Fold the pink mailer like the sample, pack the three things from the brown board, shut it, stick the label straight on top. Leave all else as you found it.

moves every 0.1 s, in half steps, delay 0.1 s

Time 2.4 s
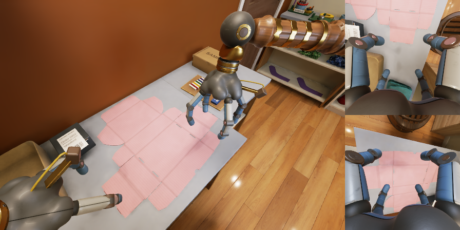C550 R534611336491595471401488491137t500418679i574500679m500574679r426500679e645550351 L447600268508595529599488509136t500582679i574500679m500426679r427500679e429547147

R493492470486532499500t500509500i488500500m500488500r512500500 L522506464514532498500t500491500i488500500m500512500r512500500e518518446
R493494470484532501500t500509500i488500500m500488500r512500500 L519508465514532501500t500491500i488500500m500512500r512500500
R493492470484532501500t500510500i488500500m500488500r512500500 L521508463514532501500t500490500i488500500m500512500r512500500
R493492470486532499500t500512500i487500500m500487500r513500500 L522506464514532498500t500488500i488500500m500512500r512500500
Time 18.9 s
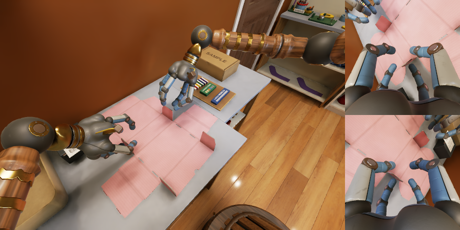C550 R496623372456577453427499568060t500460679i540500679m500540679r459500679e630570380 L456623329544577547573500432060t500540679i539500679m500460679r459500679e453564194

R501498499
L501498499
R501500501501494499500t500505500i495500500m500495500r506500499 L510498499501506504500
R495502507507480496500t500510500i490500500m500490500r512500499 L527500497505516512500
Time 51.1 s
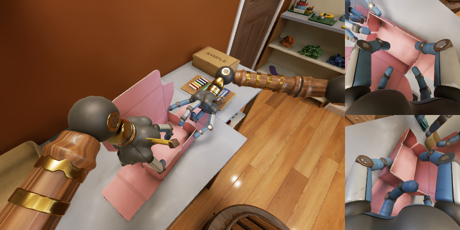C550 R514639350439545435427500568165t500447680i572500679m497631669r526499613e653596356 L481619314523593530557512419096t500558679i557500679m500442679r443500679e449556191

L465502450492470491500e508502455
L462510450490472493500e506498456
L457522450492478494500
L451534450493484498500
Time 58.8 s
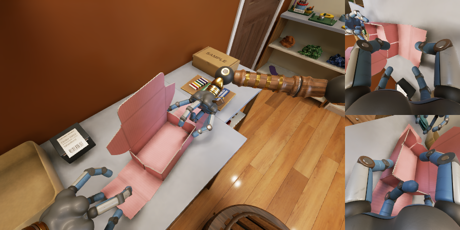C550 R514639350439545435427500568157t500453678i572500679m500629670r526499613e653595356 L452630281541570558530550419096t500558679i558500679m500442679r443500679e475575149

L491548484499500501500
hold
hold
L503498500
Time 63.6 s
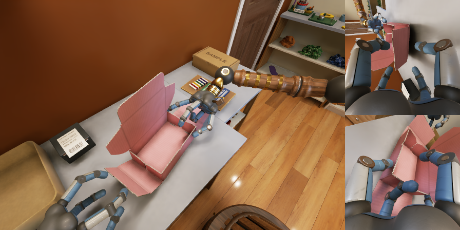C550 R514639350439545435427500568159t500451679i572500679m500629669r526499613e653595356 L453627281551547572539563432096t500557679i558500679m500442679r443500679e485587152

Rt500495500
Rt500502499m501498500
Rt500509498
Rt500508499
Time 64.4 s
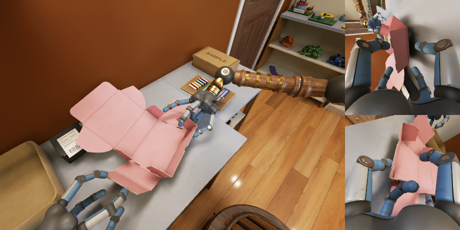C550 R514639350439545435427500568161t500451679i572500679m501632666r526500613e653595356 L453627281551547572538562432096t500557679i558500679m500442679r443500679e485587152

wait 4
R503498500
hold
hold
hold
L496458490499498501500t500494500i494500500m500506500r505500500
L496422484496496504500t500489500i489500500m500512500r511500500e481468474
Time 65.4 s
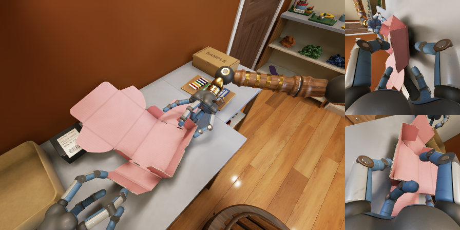C550 R514639350439545435427500568162t500450679i572500679m501632666r526500613e653595356 L453627281551547572538562432096t500557679i558500679m500442679r443500679e485587152

L511426503487494509500t500488500i488500500m500512500r512500500e473458473
L533446533478490512500t500488500i488500500m500513500r512500500e465456489
L546460556475488515500t500497499i495500499m500505499r504500499e453452505
R503500500 L550468566474488516500t500488496i483500494m500518494r517500494e441450522
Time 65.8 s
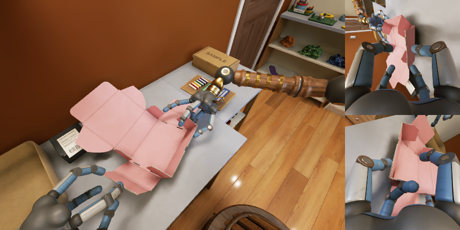C550 R514639350439545435427500568162t500450679i572500679m501632666r526500613e653595356 L455613283545557569538558428071t500545679i546500679m500454679r454500679e480579146

L552480574474490516500t500497500i496500500m500503500r503500500e430452548
L550490581475492515500t500493498i491500497m500510497r509500497e426454573
L552498588475496515500t500486495i481500492m500519492r519500493e425456599
L553504593477500513500t500500501i500500501m500500501r500500501e431460617
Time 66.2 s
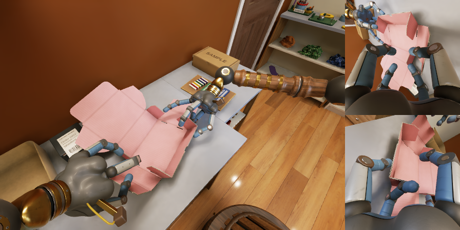C550 R514639350439545435427500568162t500450679i572500679m501632666r526500613e653595356 L465610299532574559538547420054t500537677i537500677m500464677r463500677e465568156

L551514591480500513500t500506503i508500504m500491504r493500504e445470624
L549526586483498511500e462482622
L545540578488500508500e483500608
L541554571494500505500e500518592
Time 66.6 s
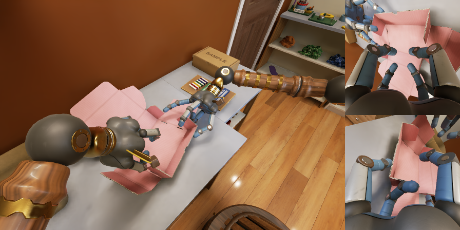C550 R514639350439545435427500568162t500450679i572500679m501632666r526500613e653595356 L475613318524586545535536413055t500538678i537500678m500463678r463500678e453561182

L536568562e514534571
L532580555504500499500e523544555
L525588545e528546542
L520592533e530546532
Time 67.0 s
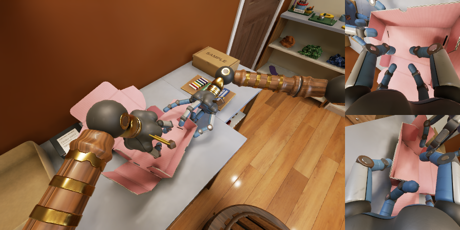C550 R514639350439545435427500568162t500450679i572500679m501632666r526500613e653595356 L483628333523587543533534412059t500539679i539500679m500461679r461500679e455566199

L512580519e526538519
L505562506e521530511
L501542499e514520503
L502530496
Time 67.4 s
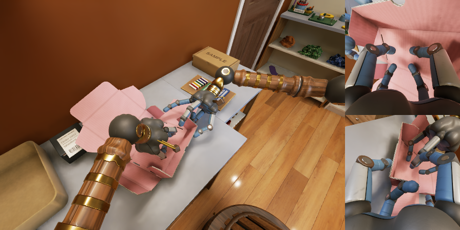C550 R514639350439545435427500568162t500450679i572500679m501632666r526500613e653595356 L486645339524587544533535412059t500539679i539500679m500461679r461500679e460574204

Rt500501500 L500516497t500502501
Lt500505502r498502501
Lt500506503
Lt500507503r497504501
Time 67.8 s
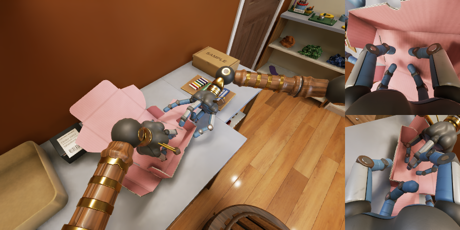C550 R514639350439545435427500568162t500450679i572500679m501632666r526500613e653595356 L487648339524587544534535413055t500535677i539500679m500461679r462498678e461575205

Rt500485500m500505496 Lt500508503
Rt500475502m500508495 Lt500508504r497504502
Rt500475501 Lt500509504r496504502
Rt500475499m499505497 Lt500510504r496505502
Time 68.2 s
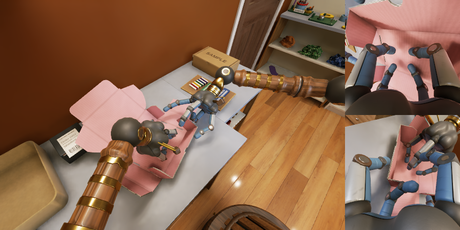C550 R514639350439545435427500568178t500437680i572500679m501635663r526500613e653595356 L487648339524587543534534412056t500536677i539500679m500461679r462498678e461575205

Rt500474497 Lt500510504r495505502
Rt500475495 Lt500511504
Rt500475494
Rt500475491 Lt500512504r494505502
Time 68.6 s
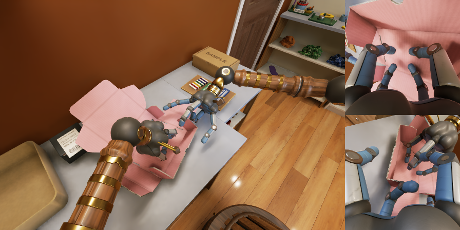C550 R514639350439545435427500568196t500405678i572500679m500640661r526500613e653595356 L486647339524587543534534412057t500537678i539500679m500461679r462499678e461575205

Rt500481493 Lt500512505
Rt500486495 Lt500513505
Rt500491497 Lr493504502
Rt500492497
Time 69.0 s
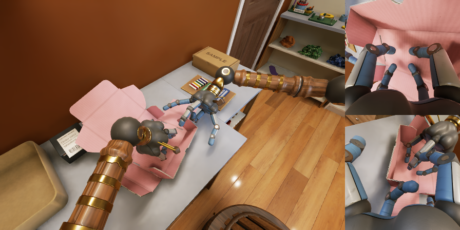C550 R514639350439545435427500568196t500379669i572500679m500640661r526500613e653595356 L486647339524587543534534412057t500537678i539500679m500461679r462500679e460575205

Rt500492497 Lt500514504
Rt500493497 Lr493503502
Rt500493497 Lt500515505
Rt500493497 Lr492503502
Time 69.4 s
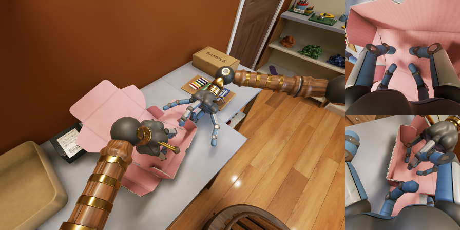C550 R514639350439545435427500568196t500369665i572500679m500640661r526500613e653595356 L486647339524587543534534412058t500538678i539500679m500461679r462501678e460575205

R499498499t500493496 Lt500515505
Rt500493496
Rt500492495 Lt500516505r492502503
R500500497t500493495
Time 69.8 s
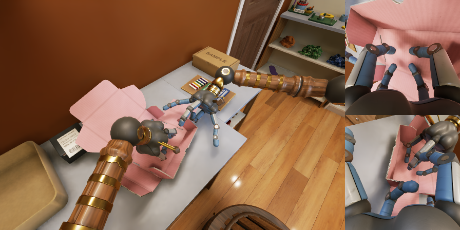C550 R514639350439545435427500568196t500360661i572500679m500640661r526500613e652595356 L486647339524587543534535412058t500538678i539500679m500461679r461501678e460575205

Rt500492493 Lr492501503
R498498515
R497496544501498499500
R491500558506492495500e457462551 Lr491500502
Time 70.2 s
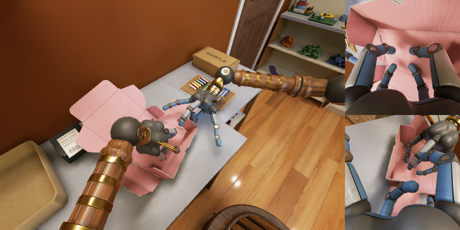C550 R514639351439545435427500568196t500350653i572500679m500640661r526500613e652595357 L486647339523587544534535412058t500538678i539500679m500461679r461501679e460575205

R477510551513484491500e435448565
R467514541519478488500e414442566
R462518535522474485500e403440557 Lr491500503
R463522531522476485500e403442545 Lt500516504
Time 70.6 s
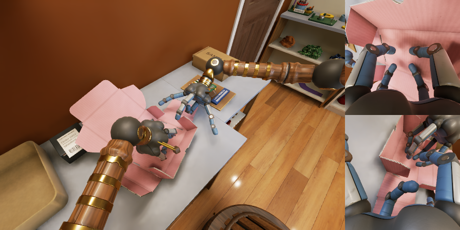C550 R510641362450554432419499559196t500350653i572500679m500640661r526500613e639585369 L486647339523587543534534412058t500538678i539500679m500461679r460501678e460575205

R466526523520480487500
R473534514517486489500
R476544503513494493500 Lr491499503
R476538492509500498500
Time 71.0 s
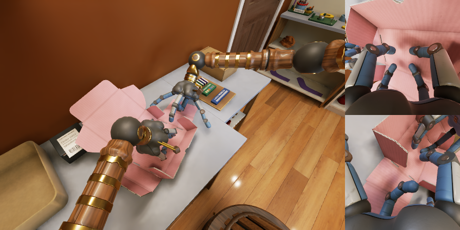C550 R503648368467567434411500545196t500350653i572500679m500640661r526500613e620575376 L486647339523587544534535413058t500539678i539500679m500461679r460501678e460575205

R471520486
R470504479500502500500
R477500469496502501500e478502493
R483492464 Lr491498503
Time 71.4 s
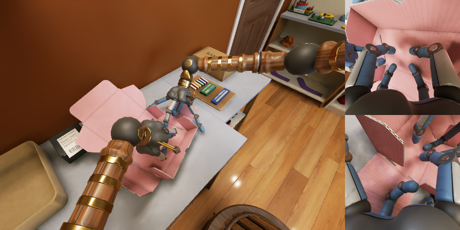C550 R497654366468570436411500545196t500350653i572500679m500640661r526500613e613576374 L486647339523587544534535413058t500539678i539500679m500461679r460501678e460575205

R486480467 Lr491498504
R491480476
R496488487m502500500
R498494491499498501500t500496496m505501500
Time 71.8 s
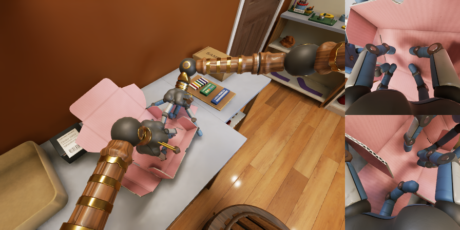C550 R494651360467569435411500546196t500350653i572500679m498640660r526500613e613576374 L486647339523587544534535413058t500539678i539500679m500461679r460500679e461575205

Rt500495495m507501499
Rt500495495m509500500 Lr491498503
Rm505498501 Lt500515504
Rt500499500m501487509
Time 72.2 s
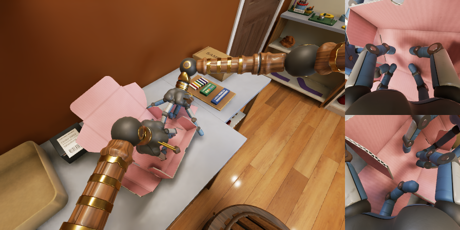C550 R494650359466568435411501546196t500345648i572500679m501641660r526500613e614577373 L486647339523587544534535413059t500539678i539500679m500461679r460500679e460575205

Rt500503503m499487509 Lt500514505
Rt500507507
Rt500507507
Rt500511509
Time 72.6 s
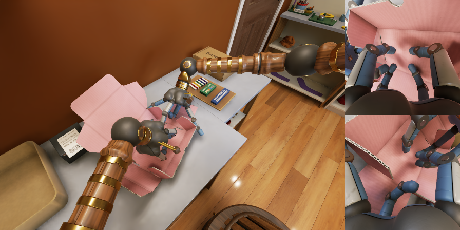C550 R494650360466568435411500546196t500347650i572500679m500634665r526500613e614576373 L486647339523587544534535413058t500538678i539500679m500461679r460499679e460575205

Rt500507506
Rt500502502 Lr491500503
Rt500494496
hold
